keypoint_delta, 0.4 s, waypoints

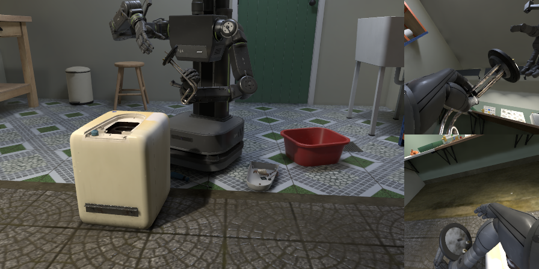R -169 57 1286, 78 63 -5, -29 28 -91, 81, tips 13 -20 98, 18 98 99, 3 99 100, -11 100 96, -24 96 80. L -72 173 1268, -32 -17 -93, -60 80 6, 0, tips 13 -31 104, 17 -44 104, 4 -44 104, -10 -42 102, -23 -49 91. Base. Camera 779, 0 31 95, 100 0 0

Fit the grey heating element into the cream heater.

R539544507509492486499495491t500521505i500488505m500493502r500497503l500498501 L501499500501497500495504500t504462475i499519490m500505498r500504498l501505498 B500500501
